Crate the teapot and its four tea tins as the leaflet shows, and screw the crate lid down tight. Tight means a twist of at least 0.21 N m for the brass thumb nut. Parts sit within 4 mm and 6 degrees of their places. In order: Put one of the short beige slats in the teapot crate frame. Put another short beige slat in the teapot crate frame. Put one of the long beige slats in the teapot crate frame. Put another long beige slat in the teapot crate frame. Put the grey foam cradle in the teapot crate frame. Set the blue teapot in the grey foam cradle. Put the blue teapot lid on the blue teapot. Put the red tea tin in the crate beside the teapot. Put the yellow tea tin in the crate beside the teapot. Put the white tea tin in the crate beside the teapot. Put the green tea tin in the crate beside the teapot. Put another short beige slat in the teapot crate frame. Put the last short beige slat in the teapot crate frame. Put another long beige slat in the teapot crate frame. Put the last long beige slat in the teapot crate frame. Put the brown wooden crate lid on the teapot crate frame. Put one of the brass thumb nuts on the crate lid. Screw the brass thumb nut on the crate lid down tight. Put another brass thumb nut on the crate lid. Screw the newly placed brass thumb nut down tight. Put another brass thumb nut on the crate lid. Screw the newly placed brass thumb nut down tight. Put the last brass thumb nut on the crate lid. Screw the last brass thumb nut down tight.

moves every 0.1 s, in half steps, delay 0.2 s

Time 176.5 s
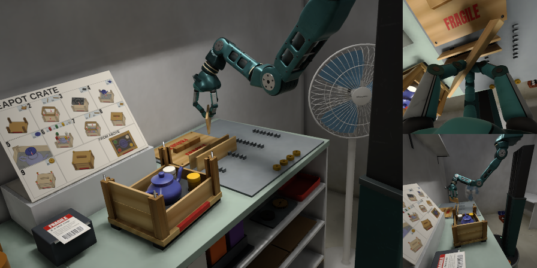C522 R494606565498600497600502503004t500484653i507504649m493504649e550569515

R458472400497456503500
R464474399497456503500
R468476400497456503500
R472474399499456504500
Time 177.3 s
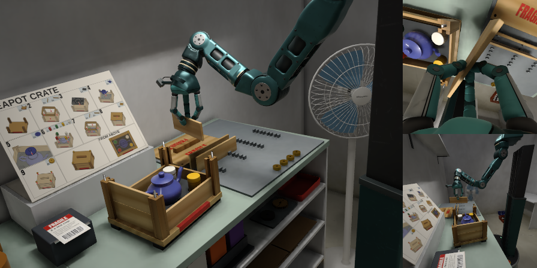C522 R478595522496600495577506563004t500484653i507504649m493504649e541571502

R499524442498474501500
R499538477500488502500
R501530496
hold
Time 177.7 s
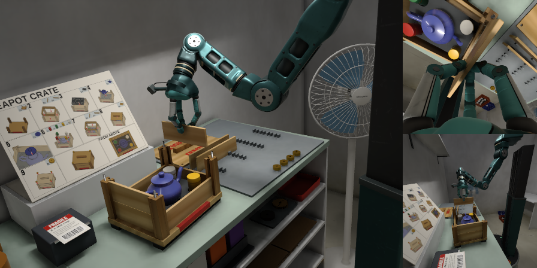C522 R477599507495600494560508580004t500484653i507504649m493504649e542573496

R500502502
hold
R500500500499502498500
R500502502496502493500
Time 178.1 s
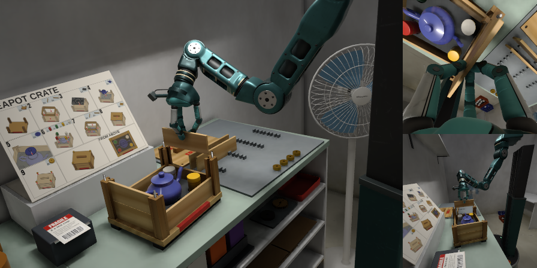C522 R477601507495600493559508580004t500484653i507504649m493504649e542574496

R497506505492502490500
R497508505494500492500
R500510502
R502508500500502500500
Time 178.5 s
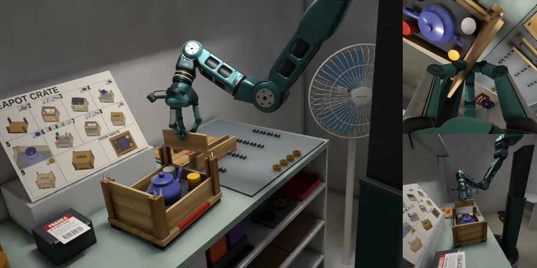C522 R477602508500599489561508579004t500484653i507504649m493504649e540572498

R504506501502504500500
R500504502
R496506501503498503500
R496506499503498505500
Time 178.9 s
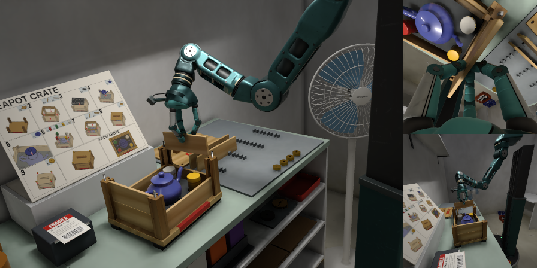C522 R477603508500599490562508578004t500484653i507504649m493504649e541572497

R498504500503500505500
R502504500503500505500
R502502500503496505500
R500504500501498502500
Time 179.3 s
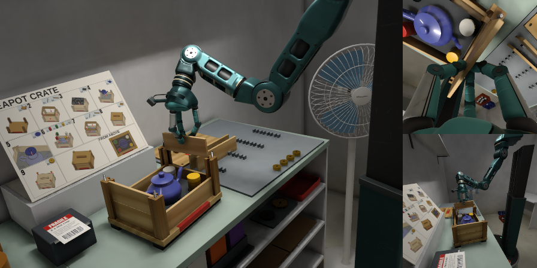C522 R477604508498600492561508579004t500484653i507504649m493504649e542574496

R498504500502502500500
R500506498
hold
R502504500
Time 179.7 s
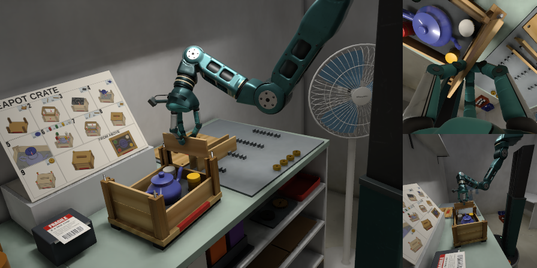C522 R477605508496600494561508579004t500484653i507504649m493504649e543574495

hold
hold
hold
R502524499500500502500
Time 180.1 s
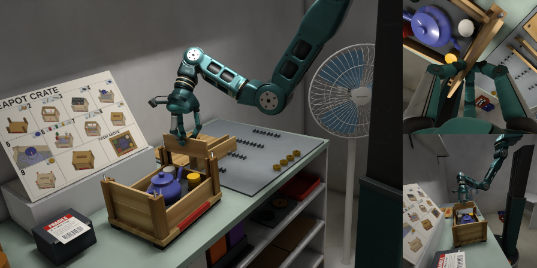C522 R477606508496600494561508579004t500484653i507504649m493504649e543574495

R502550499
R502562499501498502500
R502556499
R500536498501500502500
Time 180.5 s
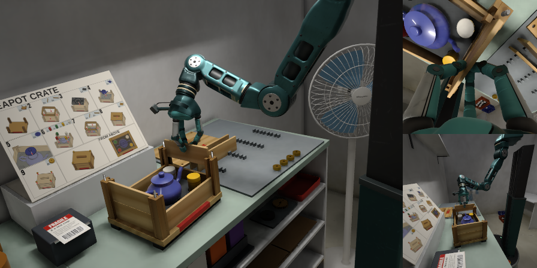C522 R477614508495600494560508579004t500484653i507504649m493504649e546576494

hold
hold
hold
hold
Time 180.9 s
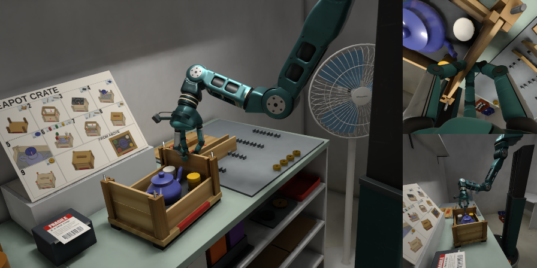C522 R477618507494600494560508579004t500484653i507504649m493504649e548577493

Rt500508496i497498498m503499498
Rt500501498i505503501m495503501
Rt500496500i510506503m490506503
Rt500495500i511506503m489507503
Rt500495500i510506503m490506503
Rt500498500i504502501m496502501
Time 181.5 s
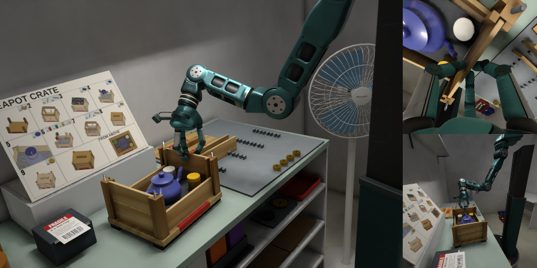C522 R477618507494600494560508579019t500481653i515508652m485508652e548577493

hold
R500498500
R500482500
R501462504
R505450524500508500500
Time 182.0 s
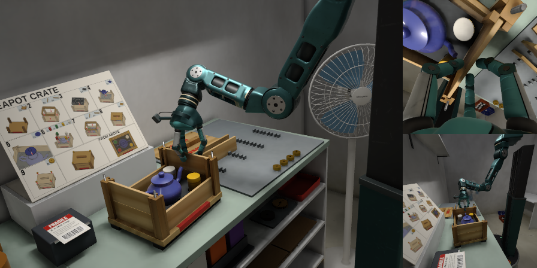C522 R477617507494600494560508579027t500479652i519511653m481511653e547577493

R510450547500516498500
R516474573501524496500
R522504589501530494500
R528528593501532494500
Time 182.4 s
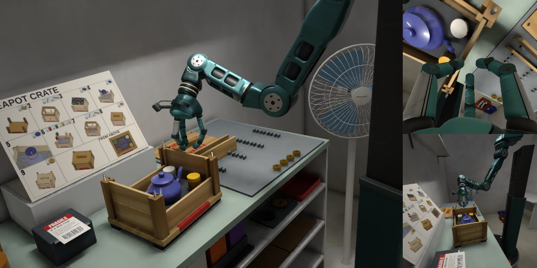C522 R479608514494600495566508575026t500479652i519511653m481511653e546575498

R530534591501530496500
R535538588501530496500
R537538587503530497500
R540538585503530497500
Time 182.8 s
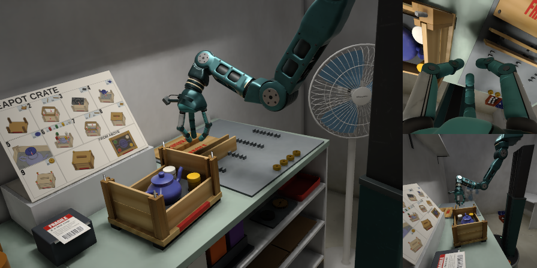C522 R485614533497600496581505558026t500479652i519511653m481511653e549574504

R542536584503528497500
R546538583505528497500
R546538574505526497500
R535540551503520497500
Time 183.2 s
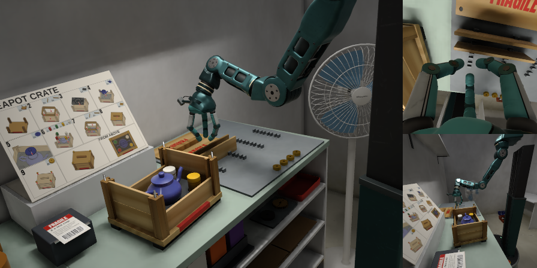C522 R493622551499600498592502539026t500479652i519511653m481511653e553573510

R518536527502510499500
R506522510
hold
hold
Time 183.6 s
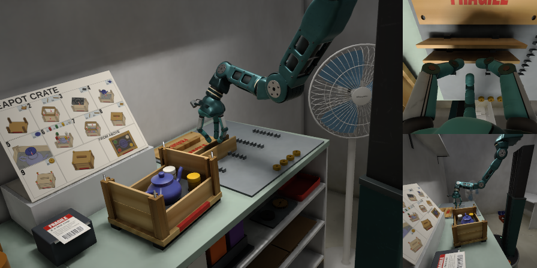C522 R500630561500600499596500528026t500479652i519511653m481511653e555572512

R500500498
hold
hold
R500516500
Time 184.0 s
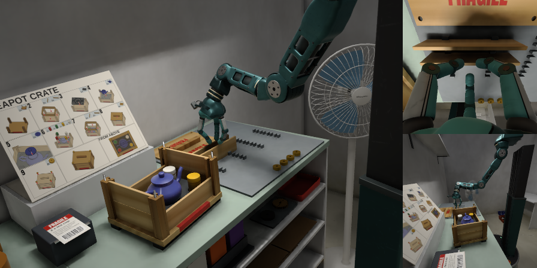C522 R500630561500600500596500528026t500479652i519511653m481511653e555573512

R500534500
R500540500
R500536502
R500522502
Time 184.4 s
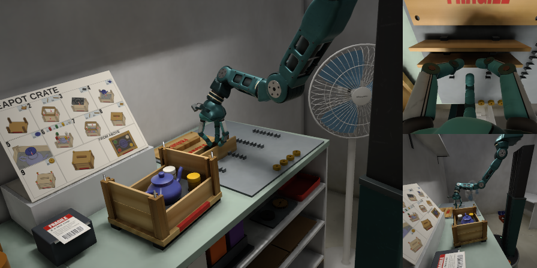C522 R500635561500600499596500528026t500479652i519511653m481511653e554572512

hold
hold
hold
Rt500503500i497498500m503498500
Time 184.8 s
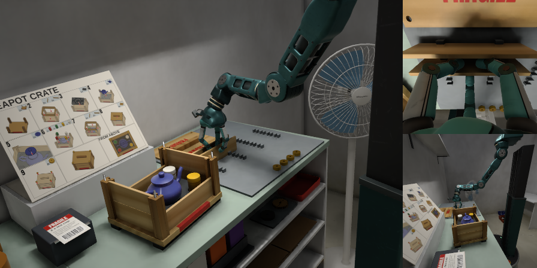C522 R500638561500600500596500528026t500479652i519511653m481511653e554572513

Rt500505500i495497500m505497500
Rt500505500
Rt500505500i495497500m505497500
Rt500504498i494497497m505497497
Rt500512494i484491491m516491491
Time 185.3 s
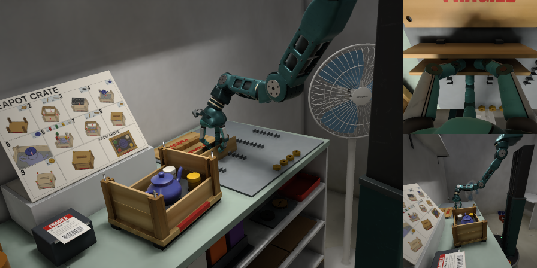C522 R500638561500600500596500528015t500484653i514508653m486508653e554572513

Rt500518490i477487484m524486484
Rt500517491i478488485m524486484
R500496500
R500478500t500510494i484491488m523487485
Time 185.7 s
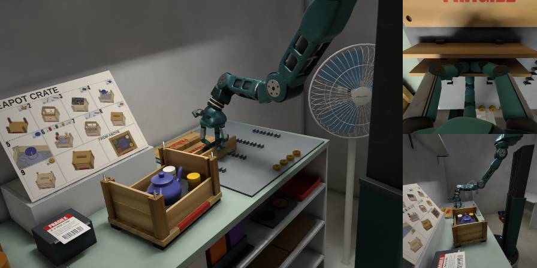C522 R500638561500600500596500528004t500492649i507504649m487508652e554572513

R496454499t500508495i486492490m521488487
R481426492t500506496i488493492m519489488
R463404483t500506497i489494493m518490489
R447394473499498498500t500505497m517490490
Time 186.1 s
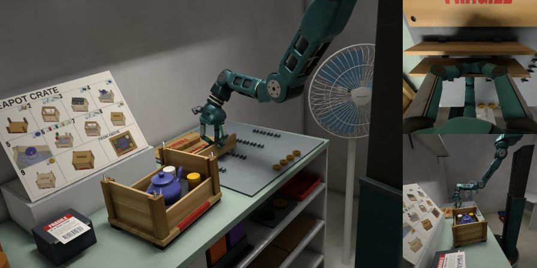C522 R499632561500600500596500528004t500493649i507504649m487508652e554572512

R436392465499496498500i490494493
R431394459497496497500
R430396457497498497500i490494494
R424412447497498497500
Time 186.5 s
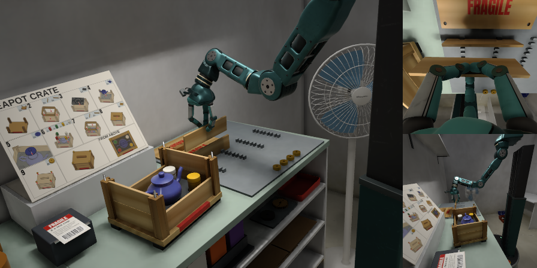C522 R488610555501600500595499530004t500492649i507504649m487508652e545568513

R417432433499496498500m516490491
R410462420497494497500i491495494
R406486410497496497500
R410500403497496497500
